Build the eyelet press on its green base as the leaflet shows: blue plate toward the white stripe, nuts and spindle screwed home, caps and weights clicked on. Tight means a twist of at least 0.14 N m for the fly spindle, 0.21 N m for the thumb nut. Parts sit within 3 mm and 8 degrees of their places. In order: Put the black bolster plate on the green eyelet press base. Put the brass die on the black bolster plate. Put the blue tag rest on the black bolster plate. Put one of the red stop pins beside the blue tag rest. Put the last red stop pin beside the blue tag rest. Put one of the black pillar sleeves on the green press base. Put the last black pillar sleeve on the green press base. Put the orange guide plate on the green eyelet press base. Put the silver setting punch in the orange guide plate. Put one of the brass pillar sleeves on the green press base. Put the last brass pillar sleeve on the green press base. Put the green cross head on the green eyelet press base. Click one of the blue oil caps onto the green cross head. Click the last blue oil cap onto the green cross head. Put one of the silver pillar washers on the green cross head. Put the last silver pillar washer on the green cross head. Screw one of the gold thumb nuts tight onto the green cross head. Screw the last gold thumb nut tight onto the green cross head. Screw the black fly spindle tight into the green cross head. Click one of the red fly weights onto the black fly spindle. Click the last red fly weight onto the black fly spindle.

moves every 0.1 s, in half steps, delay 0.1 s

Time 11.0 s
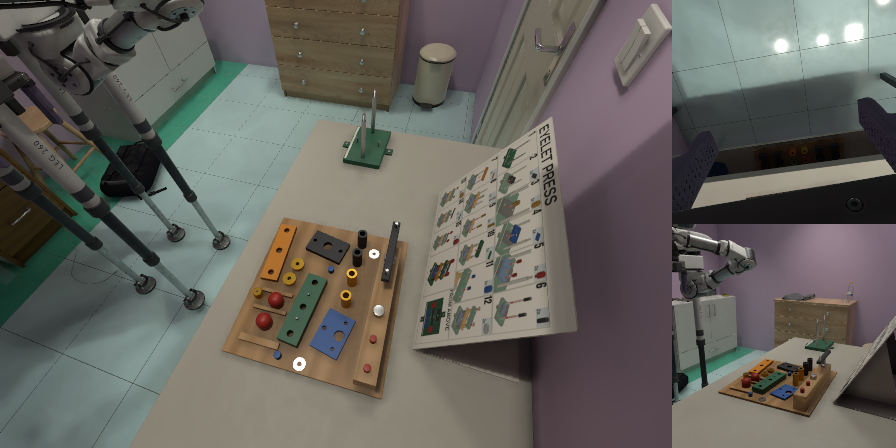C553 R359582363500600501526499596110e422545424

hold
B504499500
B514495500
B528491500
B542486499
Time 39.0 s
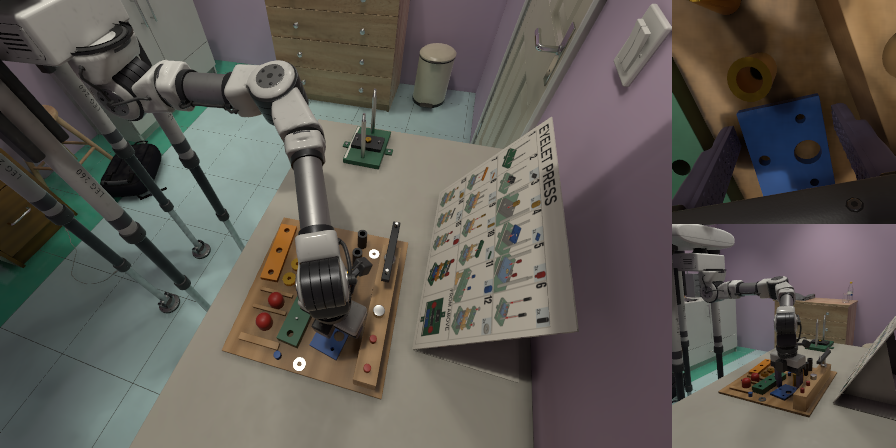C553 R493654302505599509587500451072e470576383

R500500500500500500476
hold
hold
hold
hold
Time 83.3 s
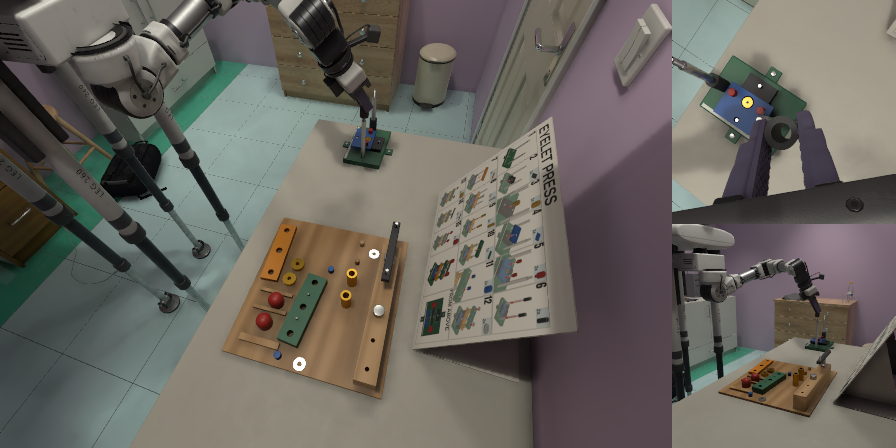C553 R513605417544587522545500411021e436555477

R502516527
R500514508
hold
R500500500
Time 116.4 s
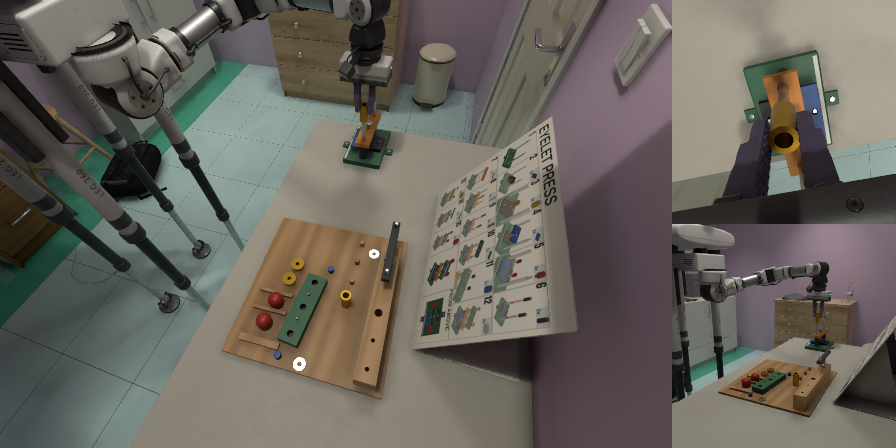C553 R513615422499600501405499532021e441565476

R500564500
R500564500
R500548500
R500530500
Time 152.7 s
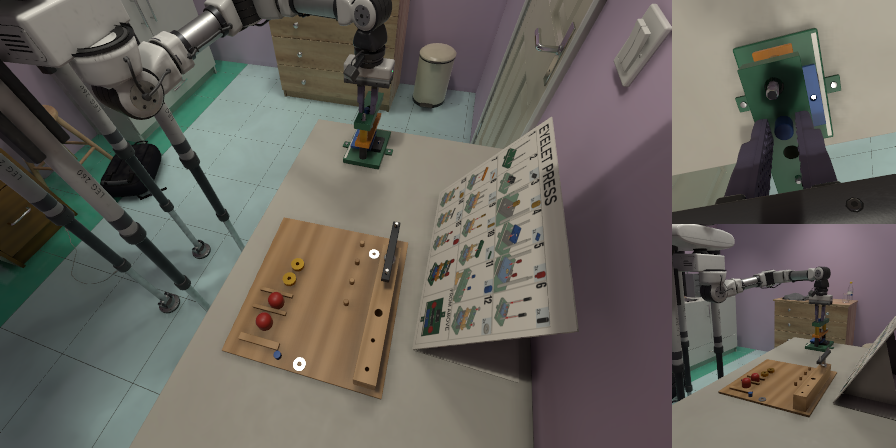C553 R515619429499600500405499532023e440569479

hold
hold
R500484500
R498466496
R492454479500498500500
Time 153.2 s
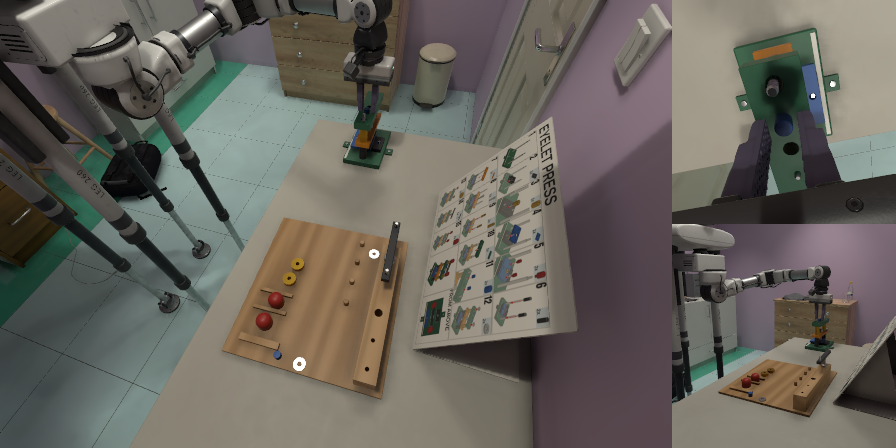C553 R515617429499600500405499532023e440569478

R484458455500494500500
R473480423500490500500
R464504401500488500503
R459522385500488500500
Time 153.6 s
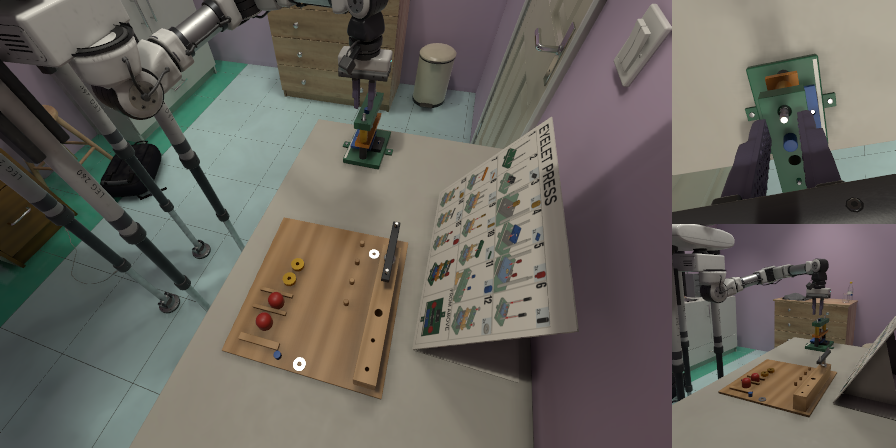C553 R511611418499600500404499528023e441564476

R459530380500488500500
R456532377500486500500
R456532377500486500500
R456532377499486501500
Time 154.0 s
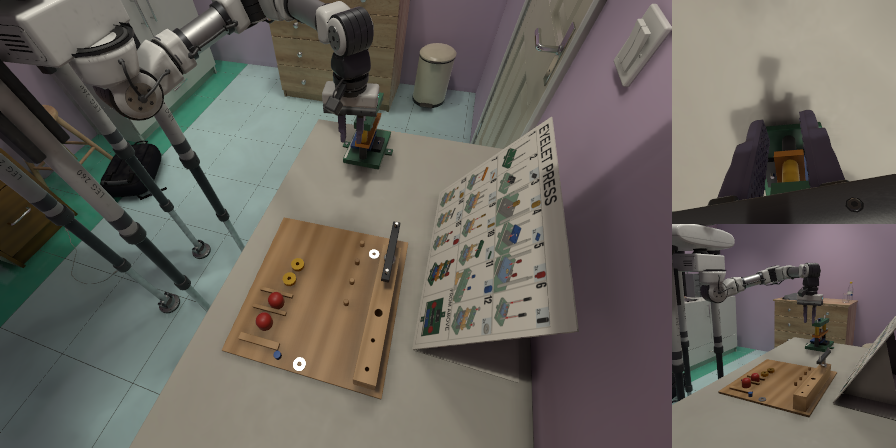C553 R502617394499600501402499518026e449564469

R456532377497486500500e551510436
R456532377497486500500e551514430
R456532377500486500500
R456532377500486500500
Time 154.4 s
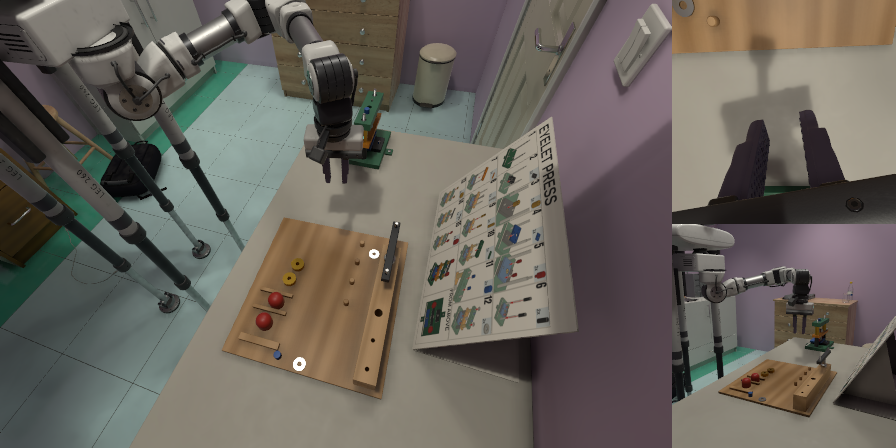C553 R493624368499600500400499508026e459565455

R456532377500486500500
R457532378499486499500
R457532378499486499500
R456532377497486500500
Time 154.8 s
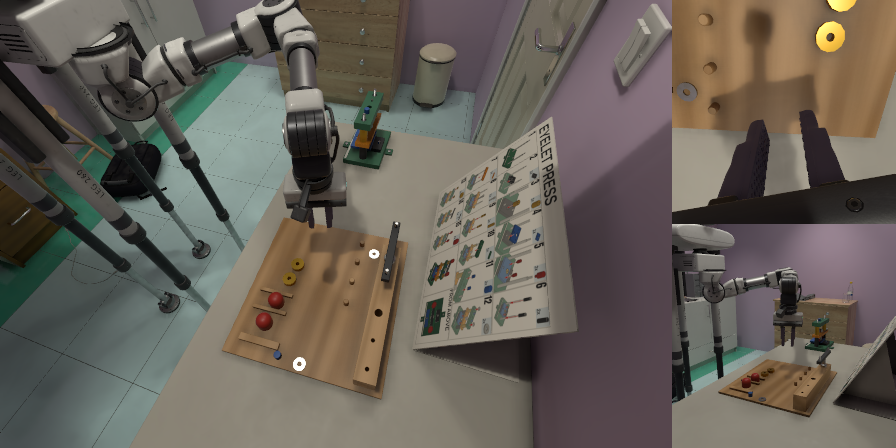C553 R484630343499600501400499498026e469566435

R456530377499488501500
R456532377500488500500
R456532377500486500500
R456532377499486499500
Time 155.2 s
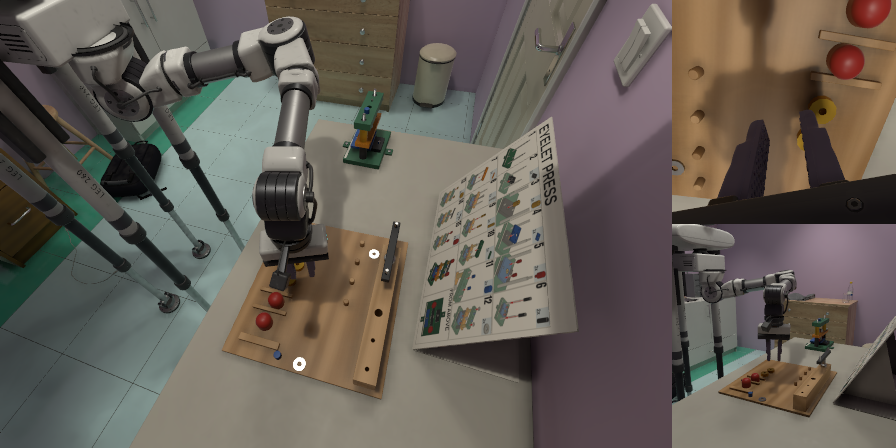C553 R475637318499600501401499489026e473569411

R456530380499486499500
R459530388499488499500
R464528401497488500500
R478528433
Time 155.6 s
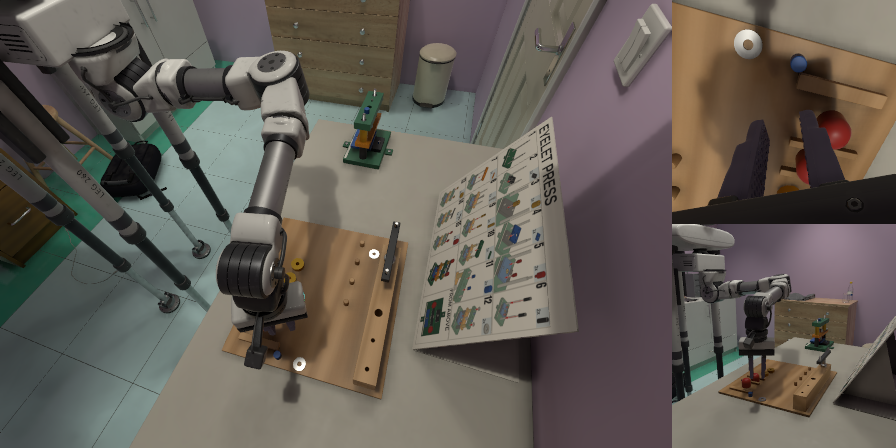C553 R466643294499600501402499479026e471573386

R489528465500496500500
R498520487
hold
R501500501
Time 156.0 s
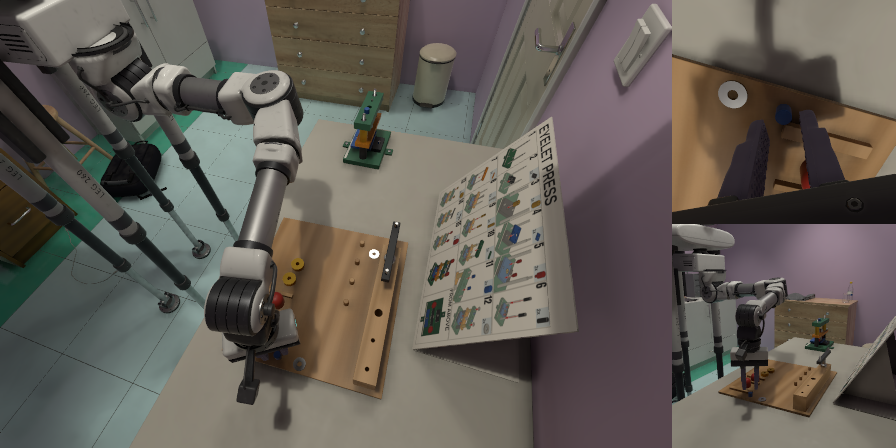C553 R463648287499600501403499476026e468577376

hold
hold
hold
R500508500
R500516500
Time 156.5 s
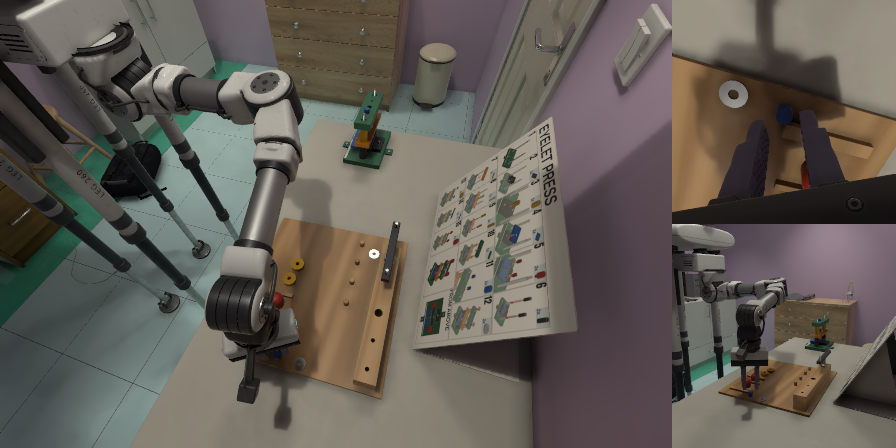C553 R463648287499600501403499476026e468577377

R500524500
R500526500
R500522500
R500514500
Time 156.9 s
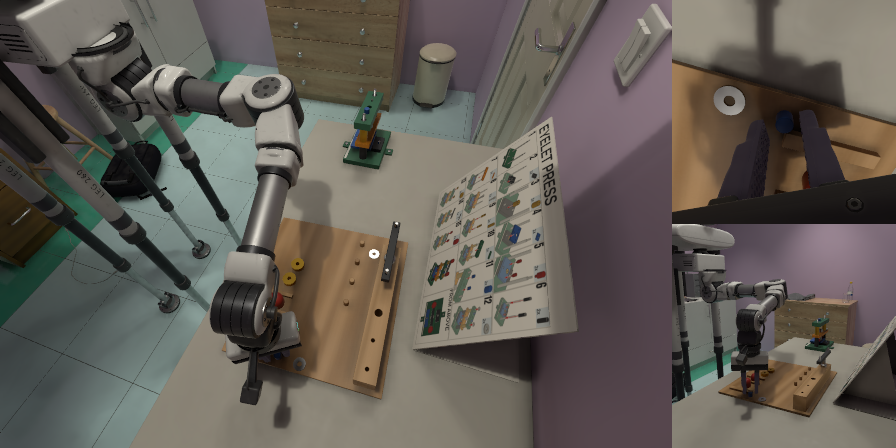C553 R463652287499600501403499476026e468579376

hold
R500502500
R500500500499500499474
hold
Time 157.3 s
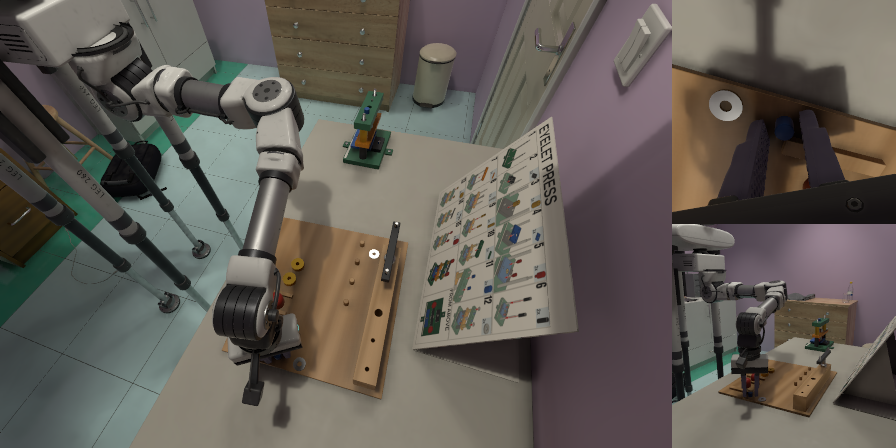C553 R463654287499600501403499476026e468580376

R500500500500500500500
hold
hold
hold
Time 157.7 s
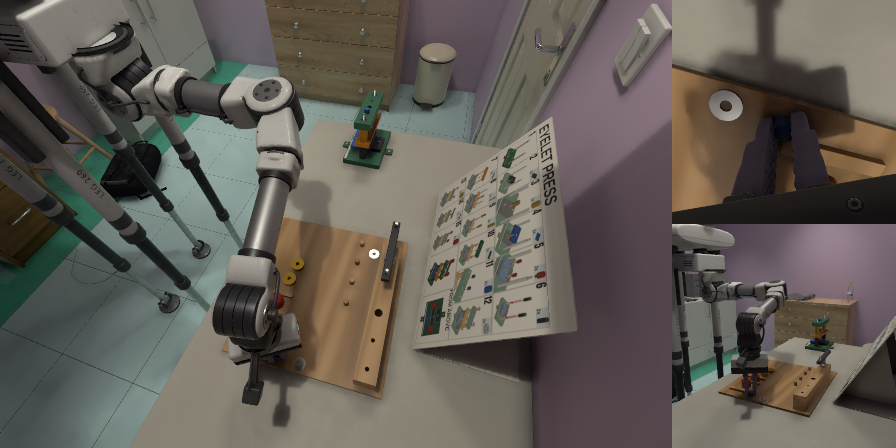C553 R463654287499600500403499476013e469580376

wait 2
R500484500
R502464504
R508444524
R519438550
R531448584
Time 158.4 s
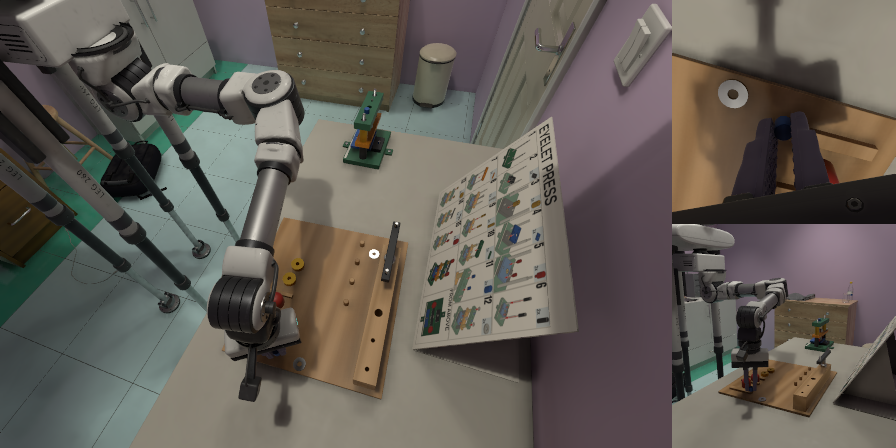C553 R464648289500600500403500476013e469576379

R539460608
R543468622501502501500e517482622
R543468624
R544470626
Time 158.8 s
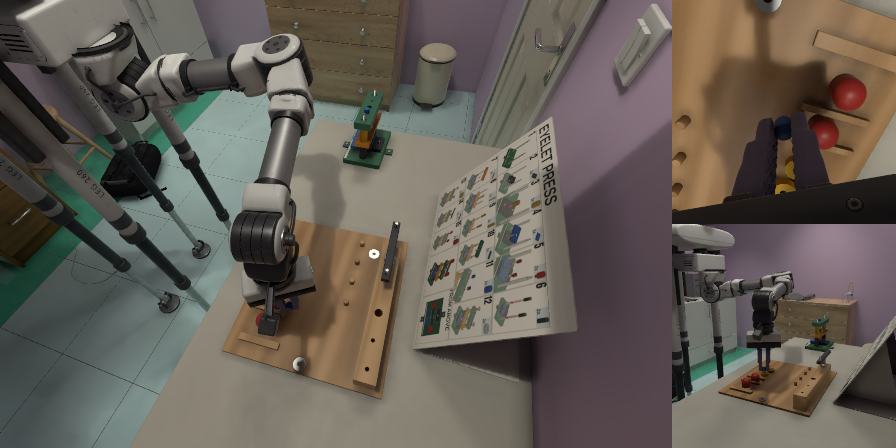C553 R471638309500600500403499477013e473570399

R546468624
R546468624
R544468623500502500500
R544470623
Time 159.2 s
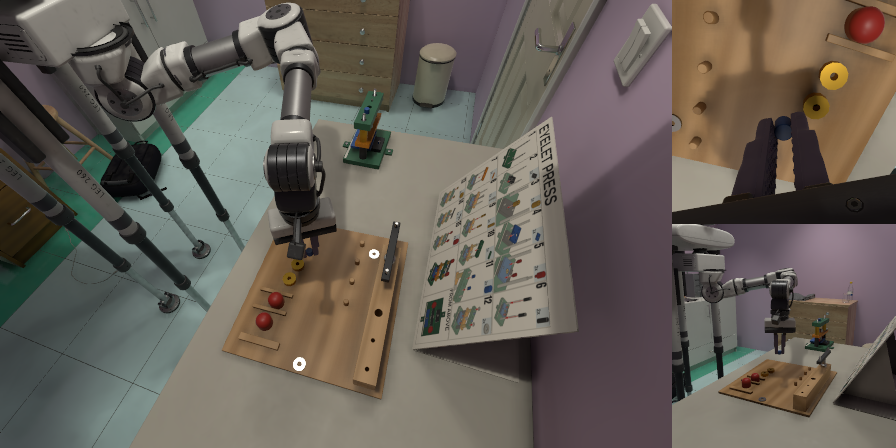C553 R480632334499600500403499477013e471566425

R544468623
R544468623
R544468623
R544470623
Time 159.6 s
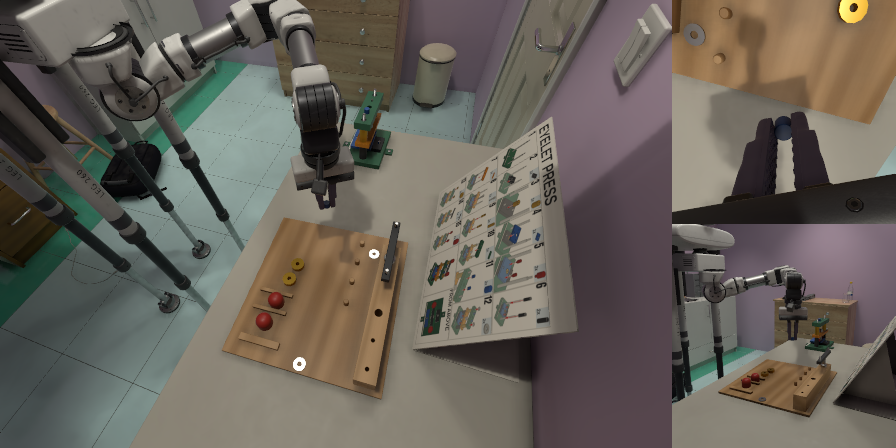C553 R490625360499600499402499478013e463563447

R544468623
R544468623501502501500
R544468623
R544470623
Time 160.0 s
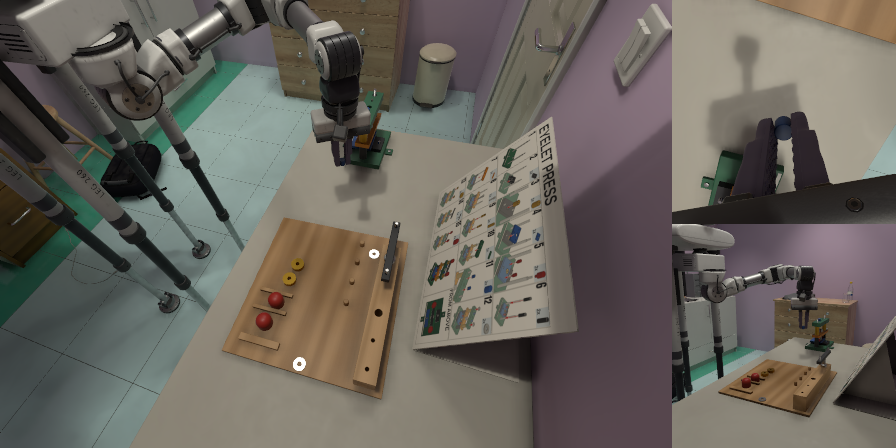C553 R499618385499600499402499479013e453562463

R544470623501500499500
R543472624
R544480626
R544492626501502501500
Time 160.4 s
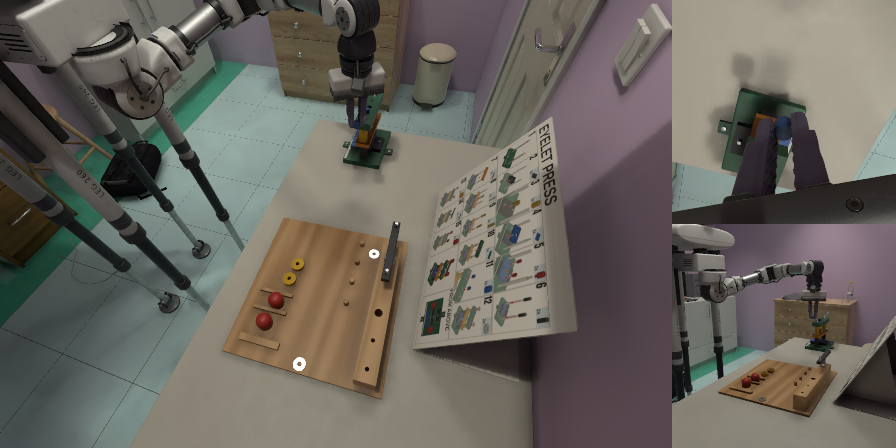C553 R508612410499600499402499479013e443561473

R544502623
R539512610
R533518591
R522522556
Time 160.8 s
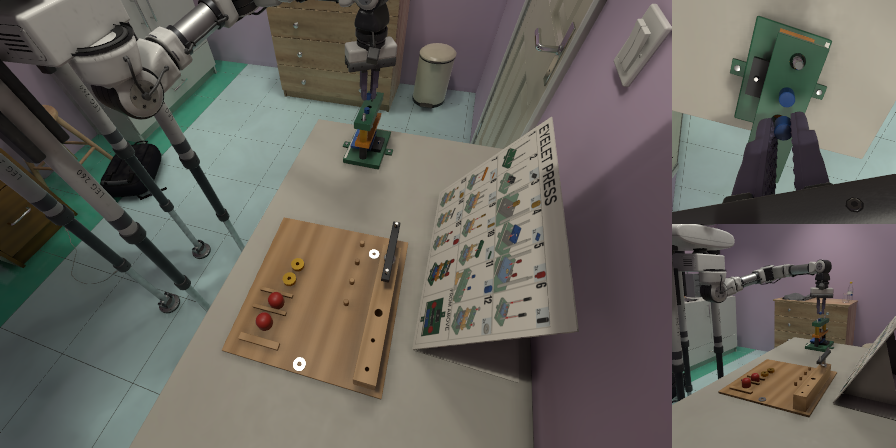C553 R517612435498600499402498480013e438563478

R511524526
R502516507
hold
hold
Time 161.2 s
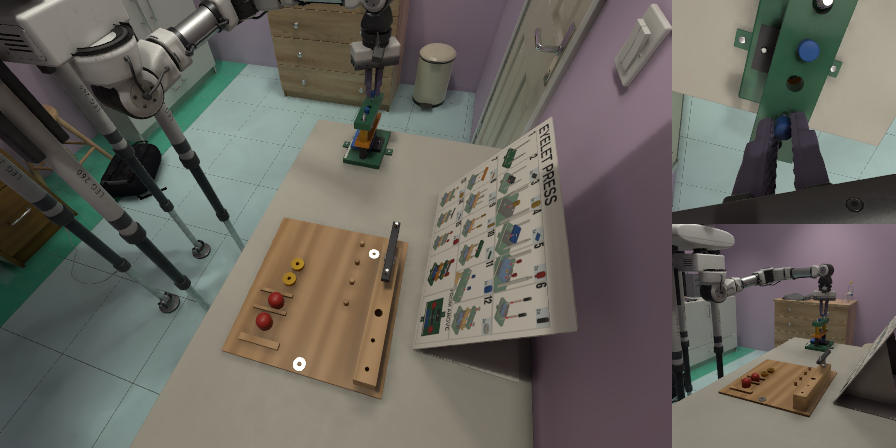C553 R520616443499600500402499480013e438566479

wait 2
R501504499
R501508499
R500514500
R500516500
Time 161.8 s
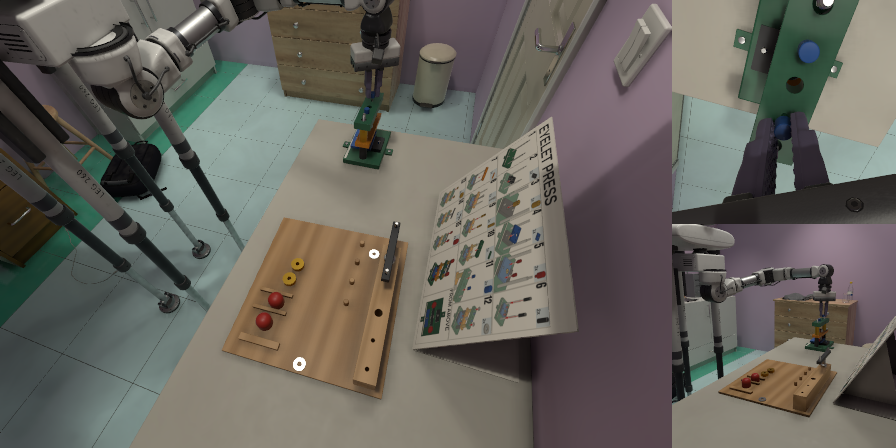C553 R520617443499600500402499480013e438566479

R500516500
R500516500
R500516500
R500520500
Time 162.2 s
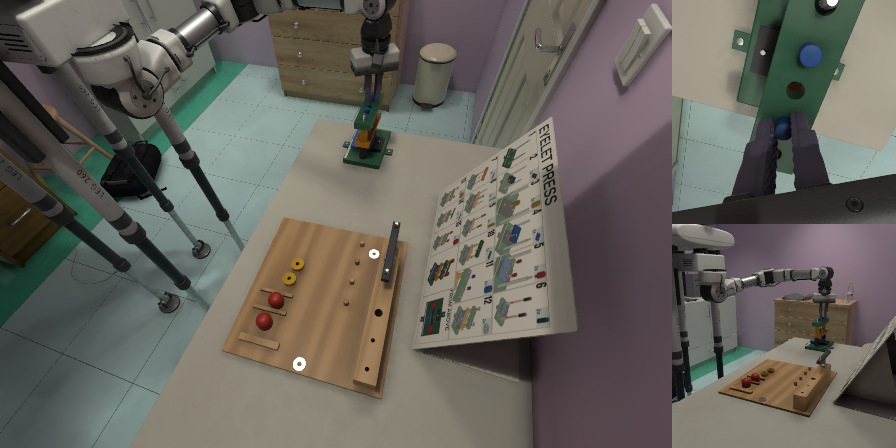C553 R520619442499600500402499480013e438568480

R501520501500500500500
hold
hold
R500508500
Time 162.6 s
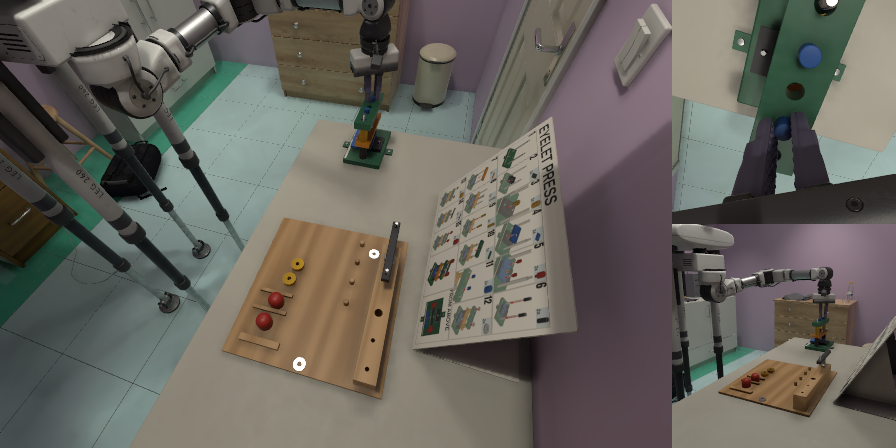C553 R519620442500600499402500480013e437568480

R500498500
R500496500
hold
hold
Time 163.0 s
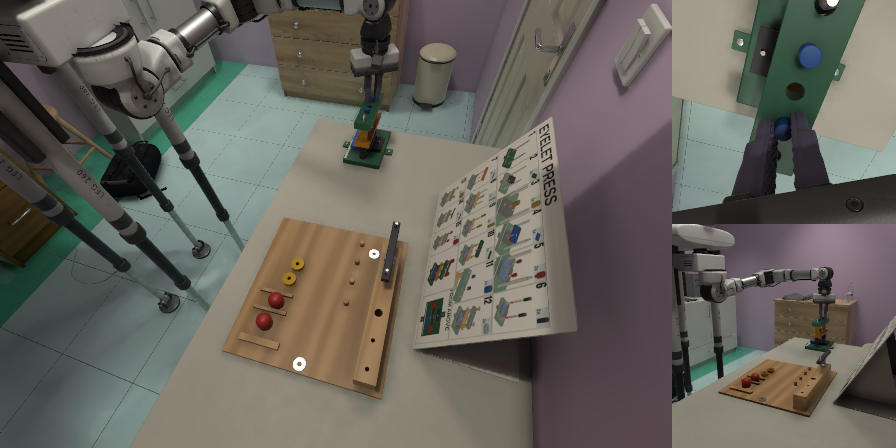C553 R519620442499600500402499480013e437568480

R500494500500500500510
R500494500500500500509
hold
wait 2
R500502500
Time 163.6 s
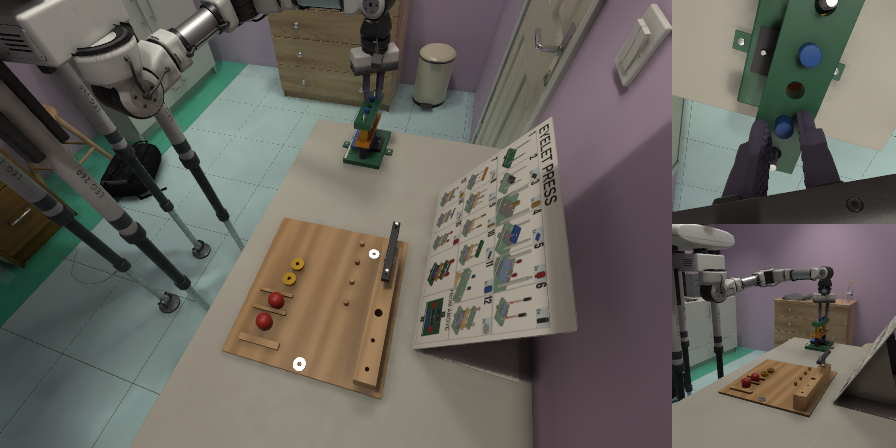C553 R519619442499600500402499480022e437567480

hold
hold
hold
R500484500
R498466496
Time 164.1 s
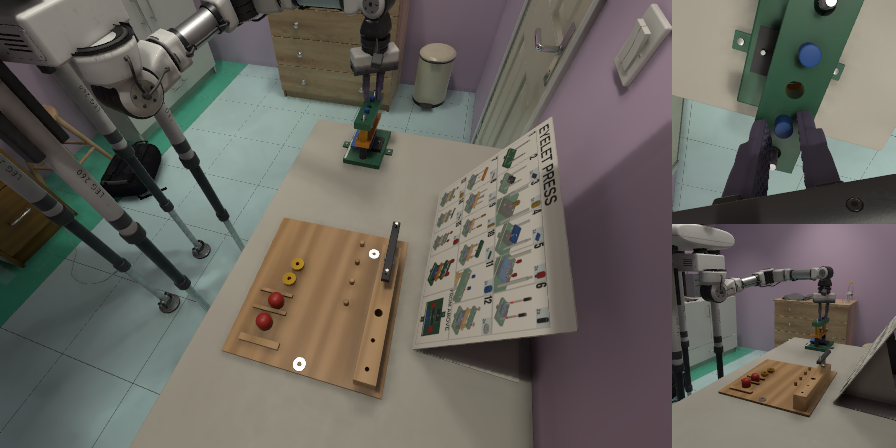C553 R519619442499600500402499480022e437567480

R494454478e504484493
R487456452
R477474416
R469494389
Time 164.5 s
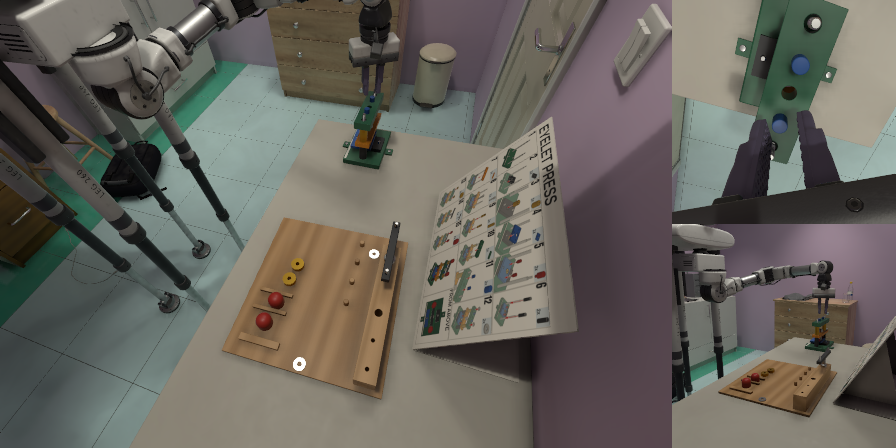C553 R518611438499600499402499480022e438564479

R466512375
R466518372500498500514
R464524374
R464528374
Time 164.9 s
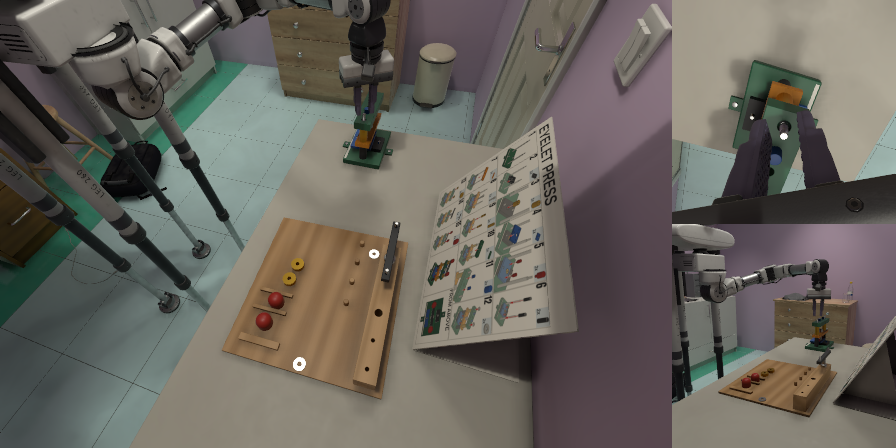C553 R511612414499600500402499480022e444562473

R466530375
R466532375
R466532375
R464532374497498500500
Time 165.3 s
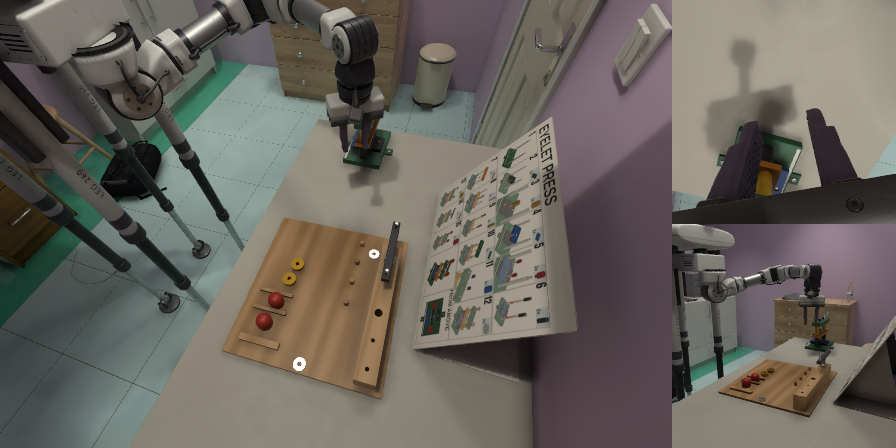C553 R504618388499600500402500479036e453563463

R464532374
R464532377
R466532375
R466532375
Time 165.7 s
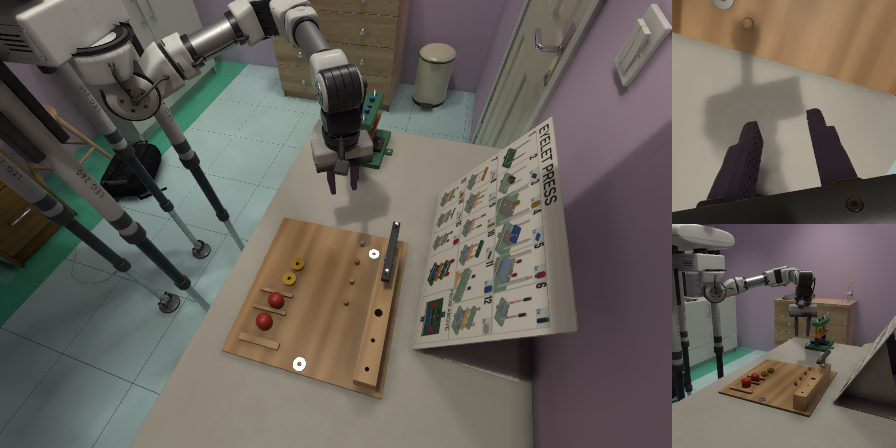C553 R497625363499600500402499478036e464564447

R464532374500500500500
R464532377500498500500
R464532377
R466532375
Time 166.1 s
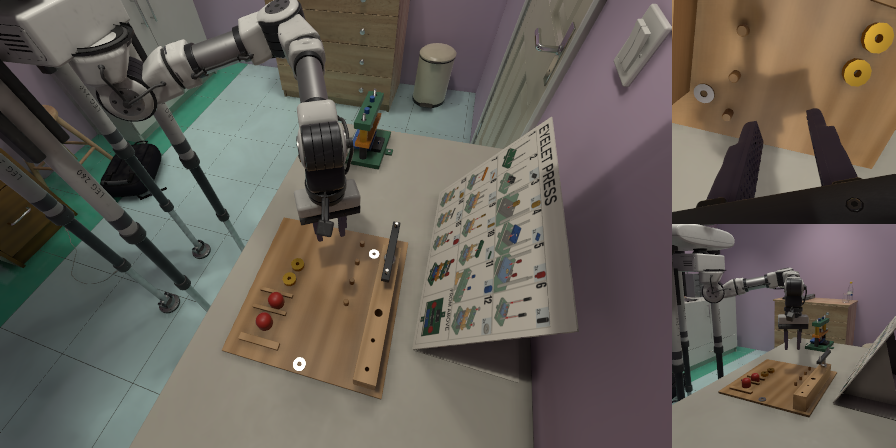C553 R489632337499600500403499478036e471567425

R464530374
R463532375
R464532377
R466532378499498499500
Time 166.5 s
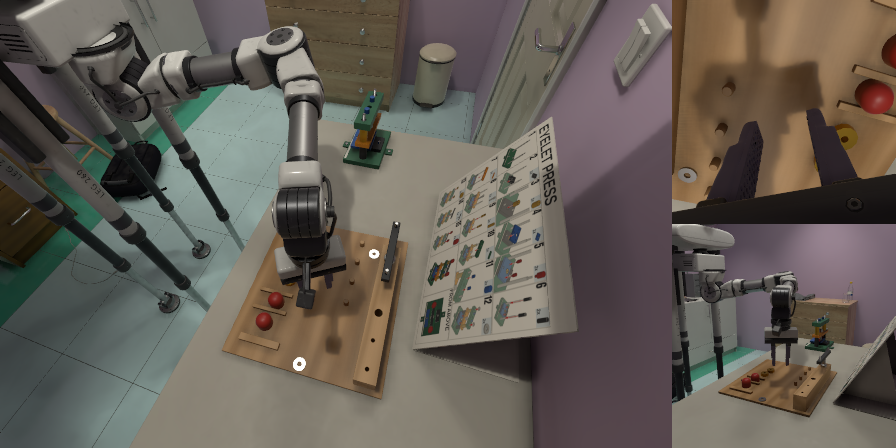C553 R482638311499600500403499478036e473571401

R469530384
R472528398
R482528431
R492528465
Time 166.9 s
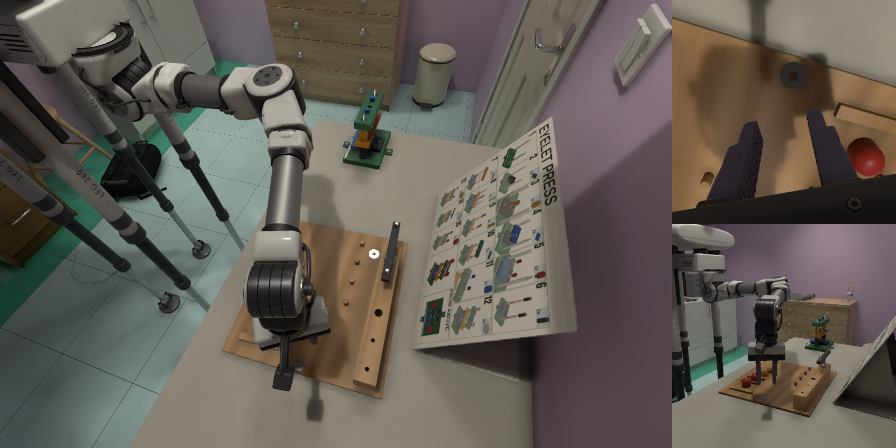C553 R475645288499600501403499477036e469576377

R500518489
hold
R501500501500500500500
hold
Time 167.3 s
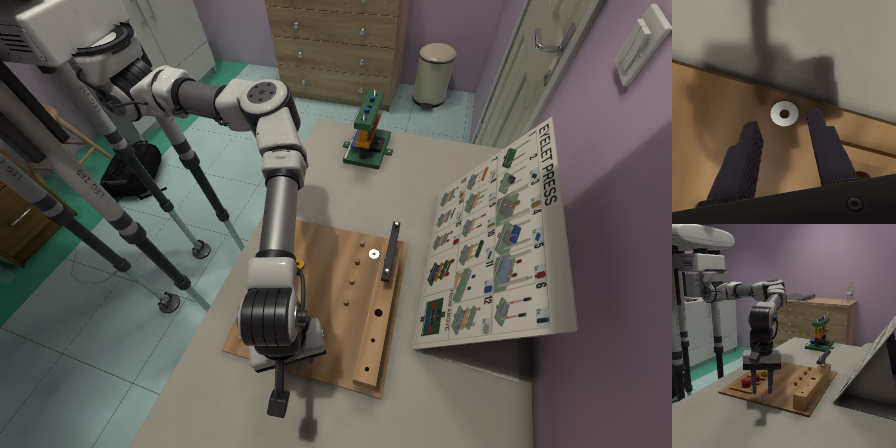C553 R474648283500600500403500477036e467578373

R500502500
R500508500
R500516500
R500524500
R500526500
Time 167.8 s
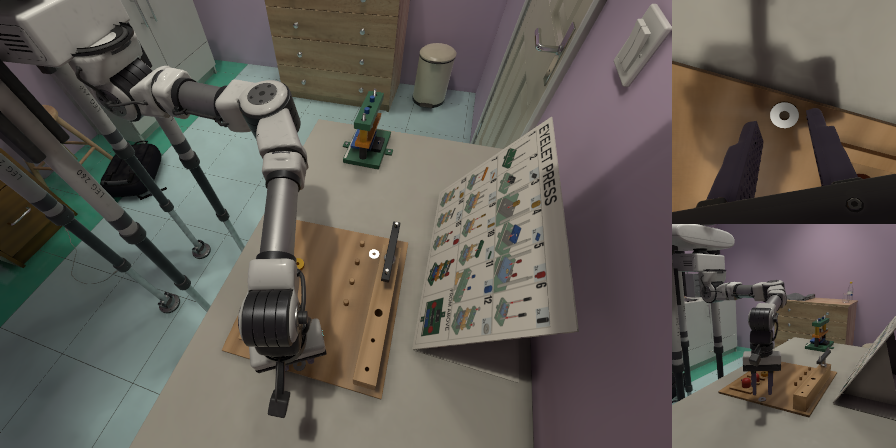C553 R474650283500600500403500477036e467579373

R500522500
R500514500
R500506500
R500502500
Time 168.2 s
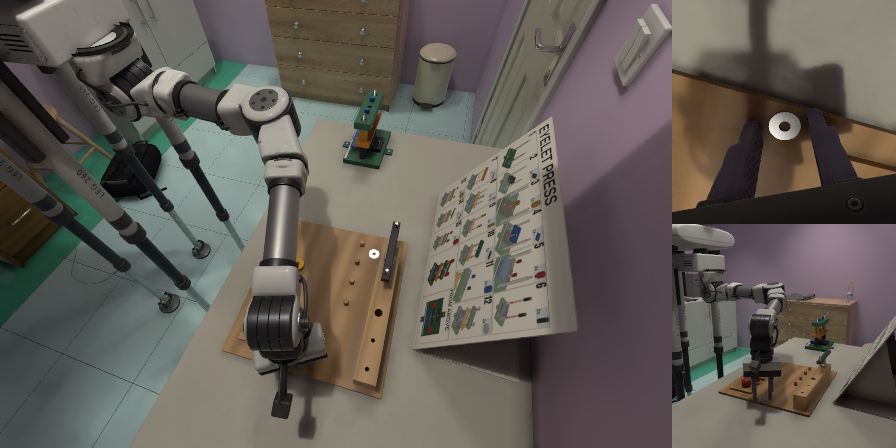C553 R474654283499600500403499477036e467581372

R500500500500500500464
hold
hold
hold
hold
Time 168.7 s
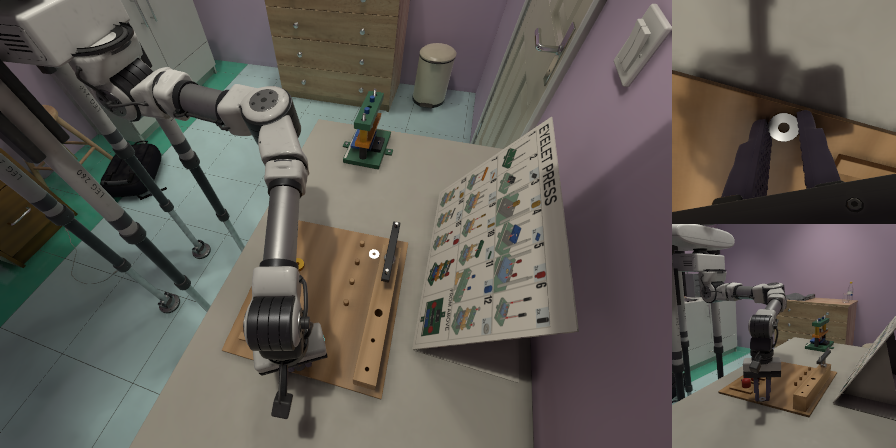C553 R474655283499600500403499477022e467582372

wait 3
R500486500
R502468507
R508452529
R515448557
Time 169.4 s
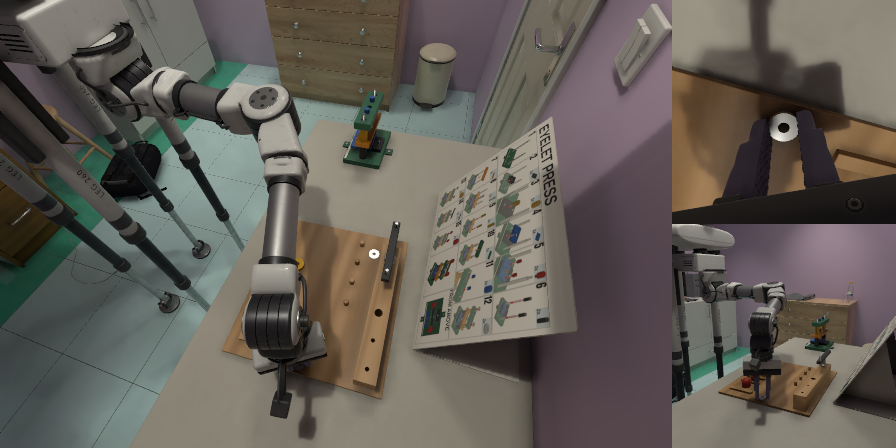C553 R474652284500600500403500477022e467580373

R524452588e527474591
R531462608
R534468619
R533468621501502501500
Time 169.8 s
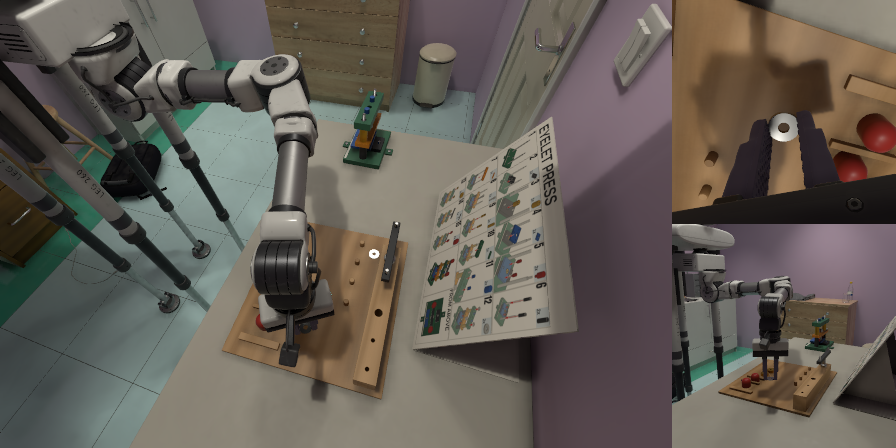C553 R478642300500600500403500477022e472574390

R533468621
R534468619
R534468619
R533468621500502500500
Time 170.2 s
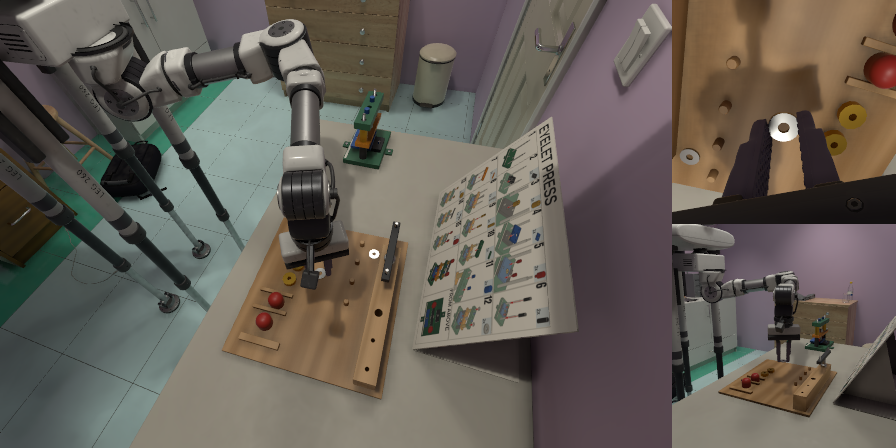C553 R485635324499600500403499477022e473569414

R533468621
R533470621
R534470619
R534468619
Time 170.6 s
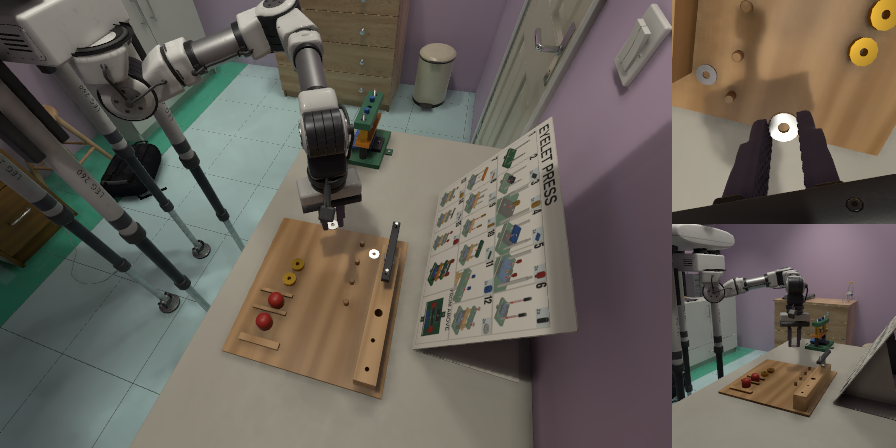C553 R492629349500600499402499478022e468565437

R531468619501502501500
R531468619
R533468618
R534468619500500500500
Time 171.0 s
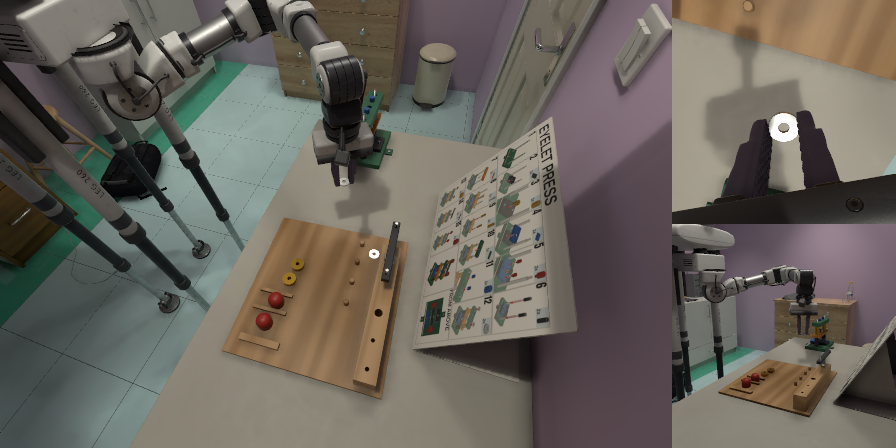C553 R499622373499600499402499479022e459563455

R534468619
R533468621e453504557
R531468619500502500500e455502548
R531472616e459500541
